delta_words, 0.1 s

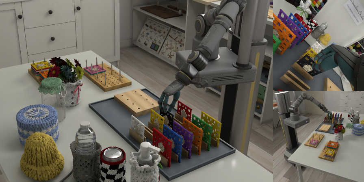R 128 729 1290, -18 98 -11, -82 -21 -53, 13, tips 13 27 105, 18 51 106, 3 53 106. Base. Camera 828, 1 45 89, 100 -1 0

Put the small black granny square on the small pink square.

R left 1 down 16 tipaway 0 close 10t500505499i499492499m500494499 B500500500
